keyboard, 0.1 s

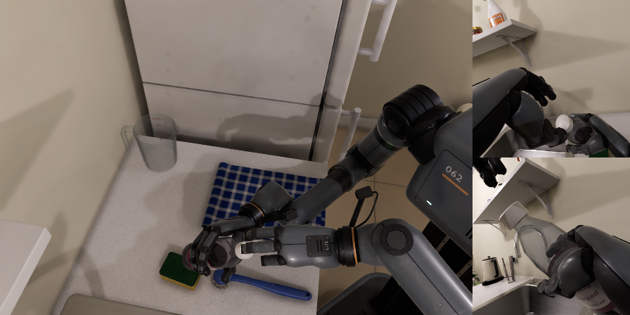R -40 823 368, -26 34 -90, -82 -58 2, 34, tips 16 20 126, 27 82 126, 6 59 124, -15 75 121. L 54 688 362, -57 76 31, 82 50 26, 52, tips 17 -13 123, 27 -81 125, 6 -81 124, -13 -40 67. Camera 1021, 0 78 63, 100 0 0

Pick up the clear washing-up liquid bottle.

R> x15 L> x1
